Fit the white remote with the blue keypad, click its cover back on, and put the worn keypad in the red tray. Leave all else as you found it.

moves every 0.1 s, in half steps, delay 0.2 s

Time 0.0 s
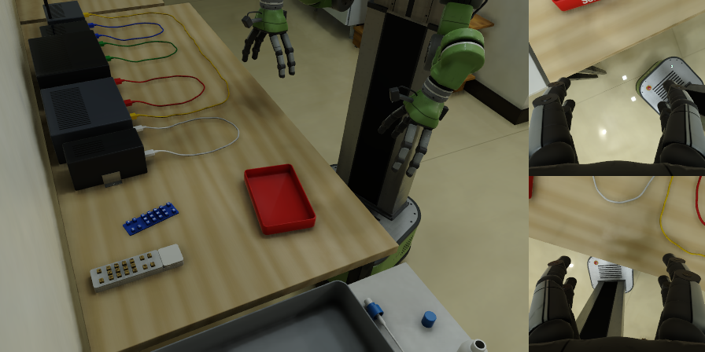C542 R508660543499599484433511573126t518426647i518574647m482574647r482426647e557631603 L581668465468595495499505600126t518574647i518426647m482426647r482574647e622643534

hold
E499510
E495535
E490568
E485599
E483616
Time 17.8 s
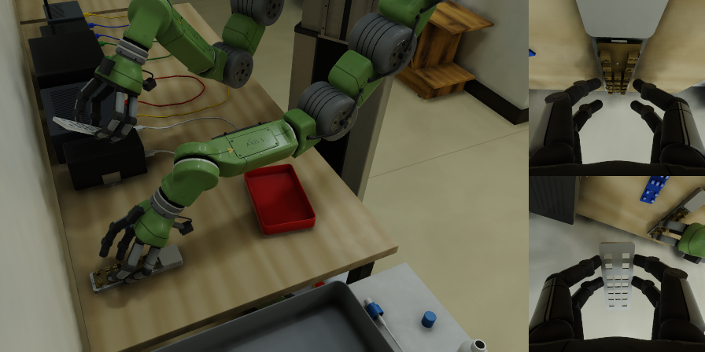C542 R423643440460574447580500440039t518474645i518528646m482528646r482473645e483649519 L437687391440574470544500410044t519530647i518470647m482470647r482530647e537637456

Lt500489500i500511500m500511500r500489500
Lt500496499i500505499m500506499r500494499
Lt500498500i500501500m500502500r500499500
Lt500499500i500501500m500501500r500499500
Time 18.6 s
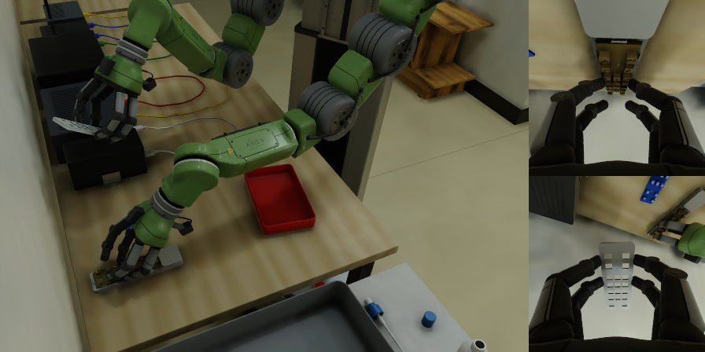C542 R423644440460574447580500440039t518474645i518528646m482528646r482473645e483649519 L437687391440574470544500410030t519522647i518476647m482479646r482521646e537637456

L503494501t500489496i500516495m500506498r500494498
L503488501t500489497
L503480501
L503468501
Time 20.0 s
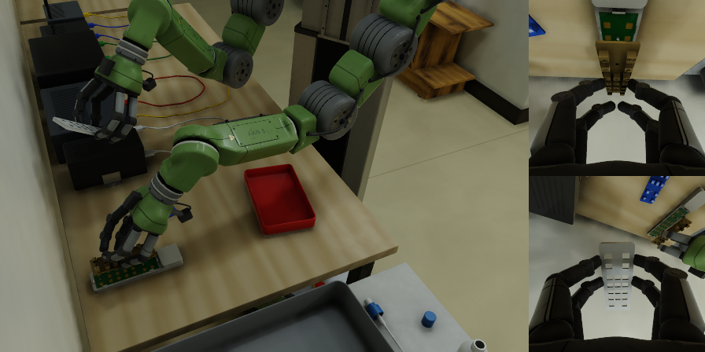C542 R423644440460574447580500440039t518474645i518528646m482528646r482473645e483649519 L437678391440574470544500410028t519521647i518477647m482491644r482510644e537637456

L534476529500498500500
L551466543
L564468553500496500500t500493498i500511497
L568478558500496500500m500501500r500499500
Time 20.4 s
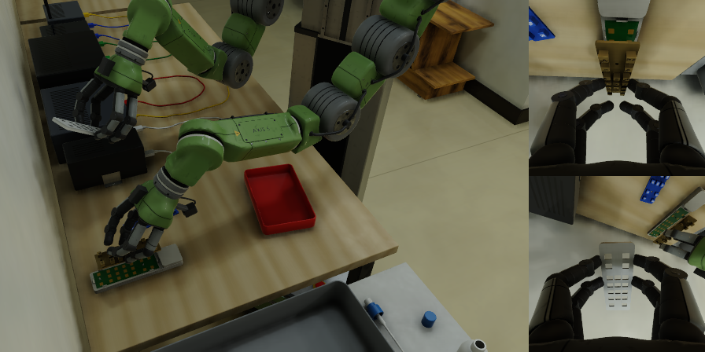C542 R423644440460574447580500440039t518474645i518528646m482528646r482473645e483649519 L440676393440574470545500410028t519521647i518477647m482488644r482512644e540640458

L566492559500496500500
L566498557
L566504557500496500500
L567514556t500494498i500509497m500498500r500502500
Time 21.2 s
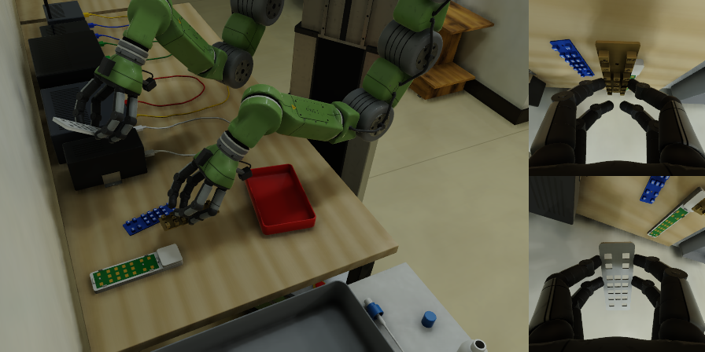C542 R423644440460574447580500440039t518474645i518528646m482528646r482473645e483649519 L468674417441574467550500413028t519521647i518477647m482487645r482513645e565654478

L525556522i500509498m500501500r500499500
L510534509t500494498i500508498m500499500r500501500
L503514503t500497499i500504499m500499500r500501500
L500504500t500501500i500501500
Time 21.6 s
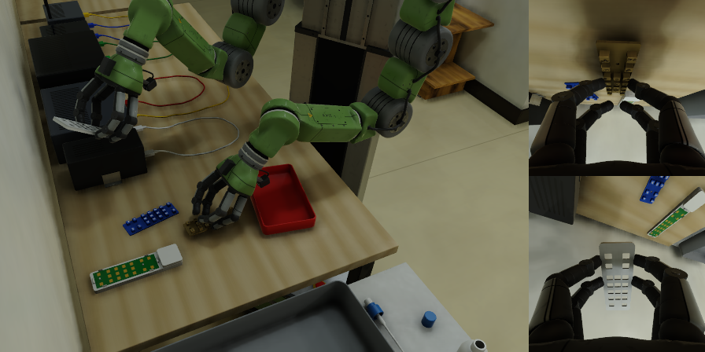C542 R423643440460574447580500440039t519474645i518528646m482528646r482473645e483649519 L477687425442574465551500414028t519521647i518477647m482488645r482513645e577657486

Li500499500
Lt500501500i500498500m500498500r500502500
Lt500502500i500497500m500497500r500503500
Lt500503500i500497500m500497500r500503500
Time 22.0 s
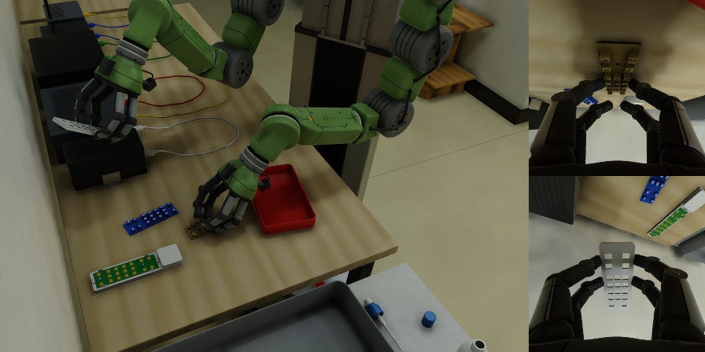C542 R423643440460574447580500440039t519474645i518528646m482528646r482473645e483649519 L477689425442574465551500414031t519523647i518476647m482487645r482514645e578657486

Lt500509500i500491500m500488501r500512501
Lt500510499i500488499m500486501r500513501
Lt500509499i500488499m500488501r500511501
Lt500502500i500491500r500506501
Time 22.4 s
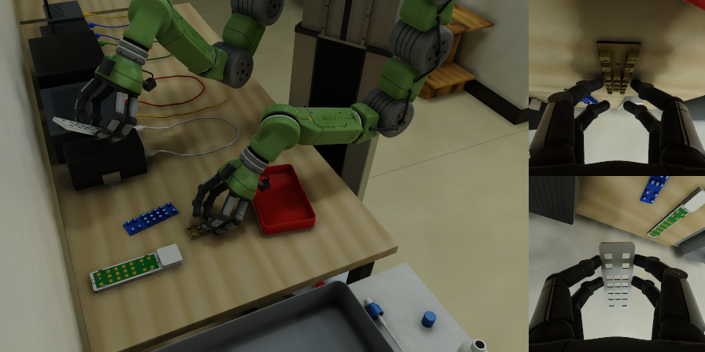C542 R423644440460574447580500440039t519474645i518528646m482528646r482473645e483649519 L477689425442574466551500414041t518529647i518471647m482479645r482521645e578657486

L501494502t500498500r500503501
L501486502t500497500
L491474504500498500500t500498500i500503500r500501500
L471462508500496500500i500504500
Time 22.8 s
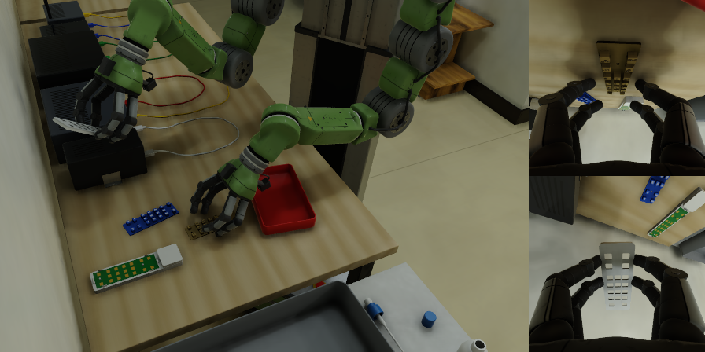C542 R423644440460574447580500440039t519474645i518528646m482528646r482473645e483649519 L477689425442574466551500414055t518532647i518461646m482470646r482529647e578657486

L444458515500494500500t500499500i500505500
L416466523500492500500i500505500
L400480525500490500500i500505500
L398496526500488500500
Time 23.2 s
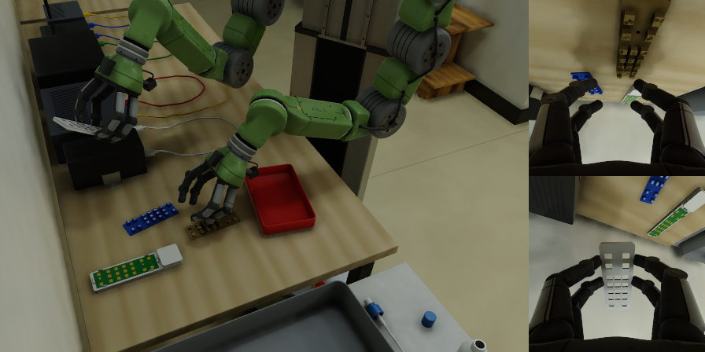C542 R423643440460574447580500440039t519474645i518528646m482528646r482473645e483649519 L471683427443574464553500415051t518531647i518464646m482470646r482530647e572656484

L416504523500490500500
L444502517500494500500
L473500509
L493498503
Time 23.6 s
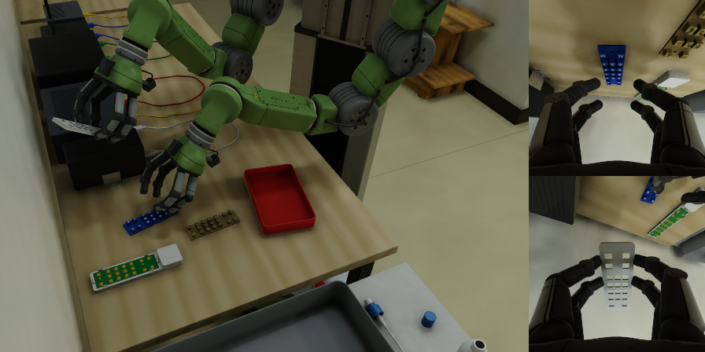C542 R423644440460574447580500439039t519474645i518528646m482528646r482473645e483649519 L449681432447574459560499420046t518531647i518469646m482470646r482530647e556652480

L503498501501500502500
L503498501
hold
R500498511500502500500 L502494499504496500500
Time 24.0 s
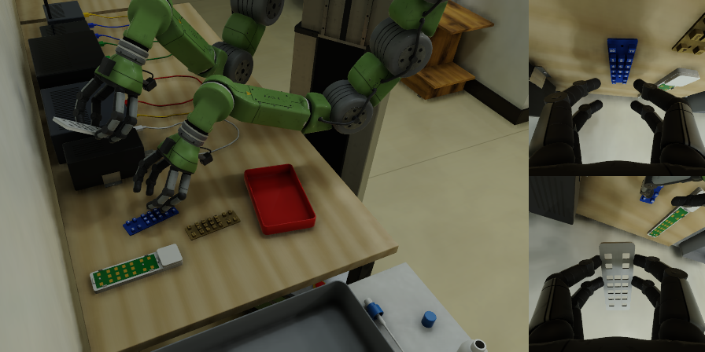C542 R423643440460574447580500440039t519474645i518528646m482528646r482473645e483649519 L447681432447574459561500421046t518531647i518469646m482470646r482530647e552650480

R497498528500506500500 L502482499511486504500
R493496555500510500500 L502478499523474508500
R488496584500516500500 L500486500533460512500
R487496591500518500500 L499494498540448513500
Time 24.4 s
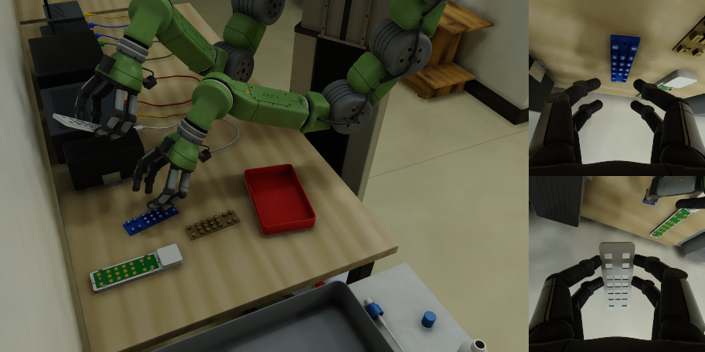C542 R422644444458574448578500437039t519474645i518528646m482528646r482473645e483649520 L447679432448575460566505425046t518531647i518469646m482470646r482530647e551650479

R489498576500516500500 L502498499542444512500
R493500549501512502500 L501496497542442512500
R497500523 L500498496541442511500
L500498496541440509500e471484484
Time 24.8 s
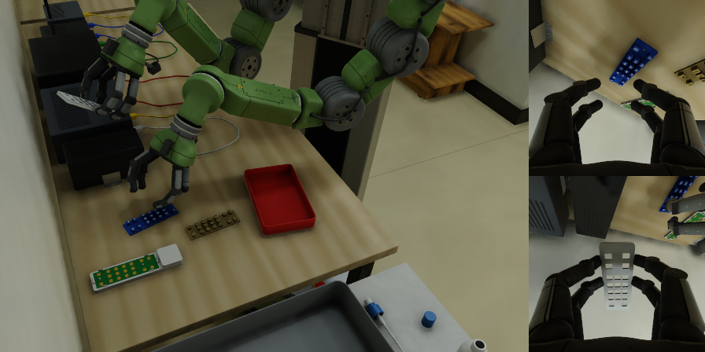C542 R419643461453574452571499429039t519474645i518528646m482528646r482473645e488650528 L446678432455582465586530458046t518531647i518469646m482470646r482530647e547647477

L501498497539440509500
R502498499502500499500 L499498498536438508500
R503498501 L499494498535436507500
L502498499533436506500
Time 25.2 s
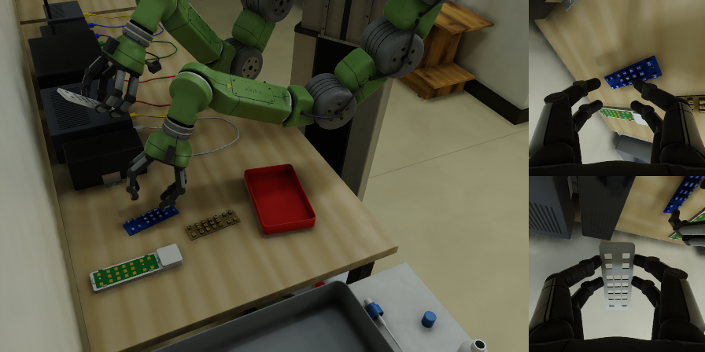C542 R418643462452574454569500428039t519474645i518528646m482528646r482473645e489651529 L446679431463588471591541508046t518531647i518469646m482470646r482530647e541644474

L502498499532436504500
L501498497529436503500
L501496497529434503500
L499498498527434502500
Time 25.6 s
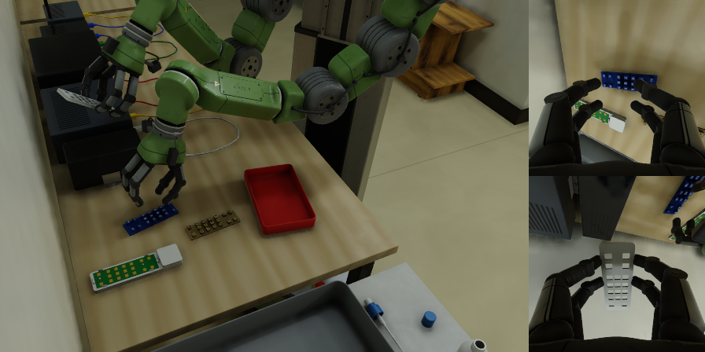C542 R418643462452575454569500428039t519474645i518528646m482528646r482473645e489651529 L446678431472593478574536557046t518531647i518469646m482470646r482530647e535638472

L499496498526432500500
Re499498498 L501500497523432499500e471476484
L501504497523430497500
L501512497520430496500
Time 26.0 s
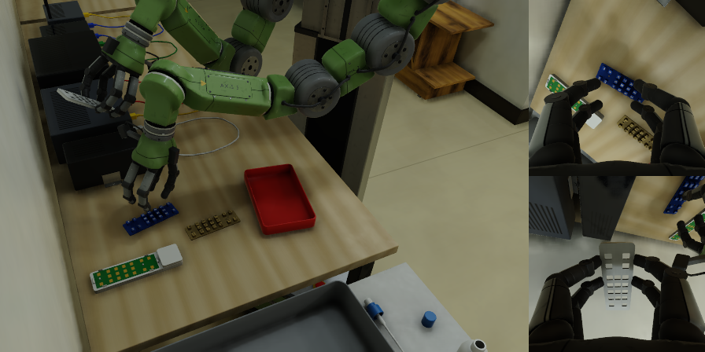C542 R418643462452575454569500428039t519474645i518528646m482528646r482473645e489651529 L446679431480597484543524587046t518531647i518469646m482470646r482530647e530632468

L501518497519430494500
L500522500517432495500
L499518498515430494500
L501512497514432492500
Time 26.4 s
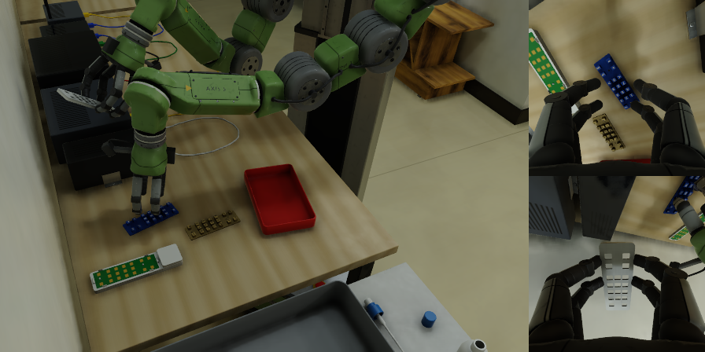C542 R418643462452575454569500428039t519474645i518528646m482528646r482473645e489650529 L446681430489599491496509600046t518531647i518469646m482470646r482530647e524626465

L501504497511436491500
L502498499508452492500
L503496501505472496500
L503498501502488499500
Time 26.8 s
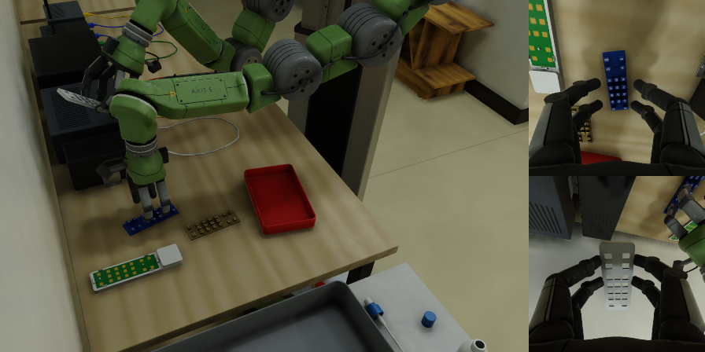C542 R418643462452575454569500428039t519474645i518528646m482528646r482473645e489650529 L446684430498600498449501586046t518531647i518469646m482470646r482530647e518618461

hold
hold
hold
hold
hold
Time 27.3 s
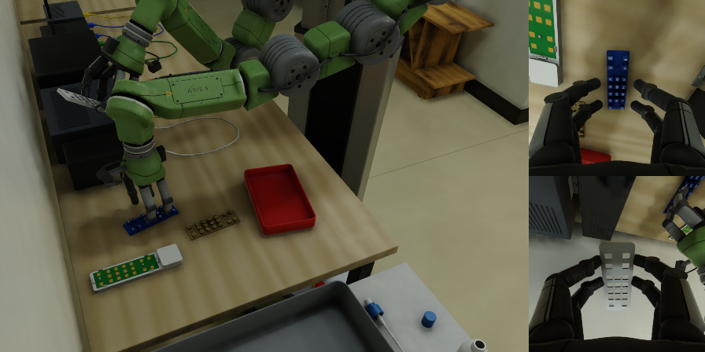C542 R418643462452575454569500428039t519474645i518528646m482528646r482473645e489650529 L446684430500600500438500579046t518531647i518469646m482470646r482530647e516615460

R504496500
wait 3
L505504502
L506510504501500502500
L506520504
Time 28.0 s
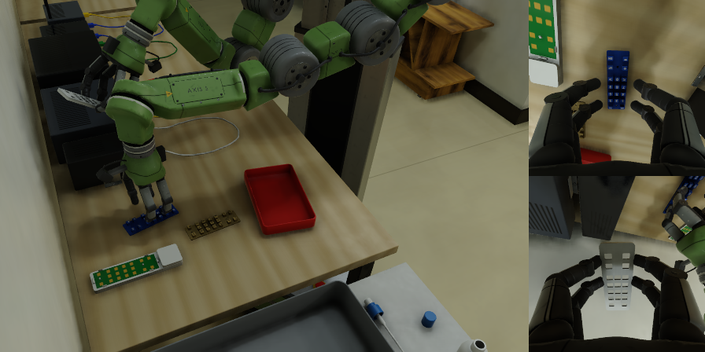C542 R419643462452575454569500428039t519474645i518528646m482528646r482473645e489650529 L446684430500600500439500579046t518531647i518469646m482470646r482530647e516615460

L503526503
L503528501
L503524501
L503514501
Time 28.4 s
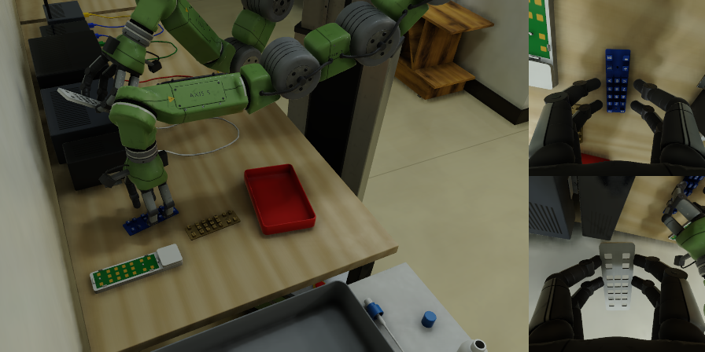C542 R419643462452575454569500428039t519474645i518528646m482528646r482473645e489650529 L446688430500600500439500579046t518531647i518469646m482470646r482530647e517617461

hold
L503498501
Lt500497500i500503500m500502500r500497500
Lt500492500i500508500m500508500r500492500
Lt500494500i500505500m500504500r500495500
